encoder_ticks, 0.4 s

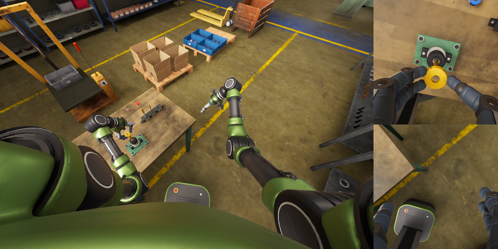R joints -5 34 71 42 -107 82, 663 -94 211, 12 5 -99, 38 -92 0, 126, tips 0 -75 146, 12 74 147, -12 74 147. L joints 44 0 117 38 -100 121, 401 441 191, -1 0 -100, 89 -46 -1, 28, tips 0 24 145, 12 -22 147, -12 -21 146. Torso joints 769. Camera 101 10 919, 50 7 -86, 14 -99 0
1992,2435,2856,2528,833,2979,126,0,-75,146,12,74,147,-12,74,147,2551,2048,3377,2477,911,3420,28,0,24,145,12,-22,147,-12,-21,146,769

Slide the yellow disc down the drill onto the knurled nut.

1992,2435,2856,2528,833,2979,126,0,-75,146,12,74,147,-12,74,147,2551,2043,3368,2475,922,3411,14,0,17,144,12,-16,145,-12,-15,145,769
